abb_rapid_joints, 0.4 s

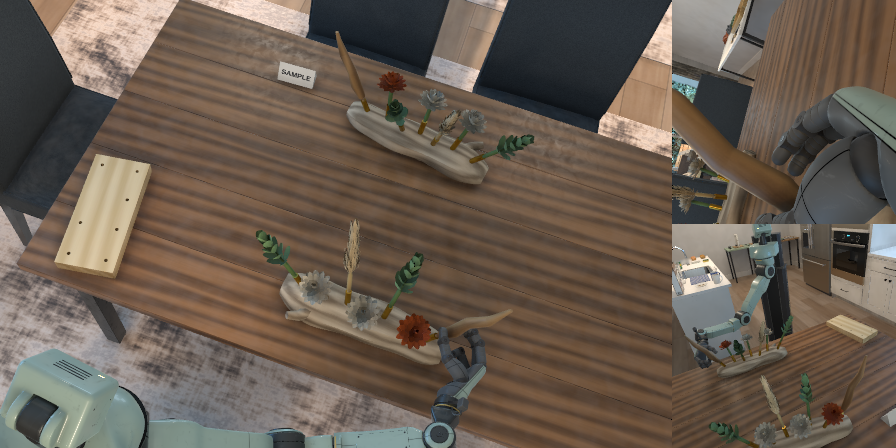R joints 34 43 59 74 -70 39, 820 -196 150, 40 92 8, 85 -34 -40, 49, tips 19 22 149, 31 90 150, 9 90 150, -14 48 78. Torso joints 439. Camera 146 -364 1746, 35 31 -89, 78 -62 9
MoveAbsJ [33.8,43.2,58.9,74.2,-69.5,38.7], vmax, fine, tool0;
g_MoveTo 49.4;
Set_thumb [19.5,21.5,148.5];
Set_index [30.8,89.8,149.8];
Set_middle [8.5,90.3,149.7];
Set_ring [-13.5,48.4,77.8];
Set_torso [438.8];

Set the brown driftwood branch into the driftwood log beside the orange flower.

MoveAbsJ [35.2,43.7,57.5,75.0,-70.6,37.4], vmax, fine, tool0;
g_MoveTo 49.3;
Set_thumb [19.5,21.8,148.6];
Set_index [30.7,89.5,149.8];
Set_middle [8.5,90.1,149.7];
Set_ring [-13.4,48.6,79.1];
